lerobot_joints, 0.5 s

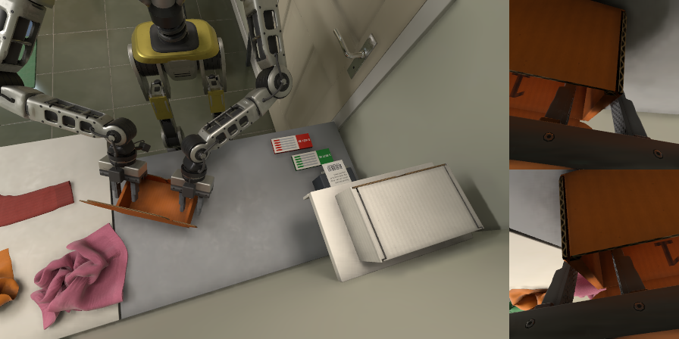R joints 45 43 -79 108 13 -82 95, 471 -218 43, 58 -26 -77, 41 91 0, 40. L joints 50 11 -76 77 23 -56 48, 550 -37 42, 58 -25 -77, 41 91 0, 40. Torso joints 451. Base. Camera 699 50 757, -31 18 -93, 22 97 11
{"right_j1.pos": 44.8, "right_j2.pos": 43.4, "right_j3.pos": -78.8, "right_j4.pos": 108.2, "right_j5.pos": 12.9, "right_j6.pos": -82.0, "right_j7.pos": 94.9, "right_grip.pos": 37, "left_j1.pos": 50.4, "left_j2.pos": 11.3, "left_j3.pos": -76.0, "left_j4.pos": 76.5, "left_j5.pos": 23.0, "left_j6.pos": -56.0, "left_j7.pos": 47.7, "left_grip.pos": 36, "t1.pos": 451.0, "forward.pos": 0.0, "left.pos": 0.0, "turn_left.pos": 0.0}

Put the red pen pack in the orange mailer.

{"right_j1.pos": 55.7, "right_j2.pos": 42.8, "right_j3.pos": -75.3, "right_j4.pos": 120.3, "right_j5.pos": 38.5, "right_j6.pos": -90.7, "right_j7.pos": 75.3, "right_grip.pos": 37, "left_j1.pos": 56.1, "left_j2.pos": 24.0, "left_j3.pos": -73.8, "left_j4.pos": 96.7, "left_j5.pos": 40.2, "left_j6.pos": -76.5, "left_j7.pos": 41.4, "left_grip.pos": 45, "t1.pos": 451.6, "forward.pos": -0.1, "left.pos": 0.1, "turn_left.pos": 0.0}
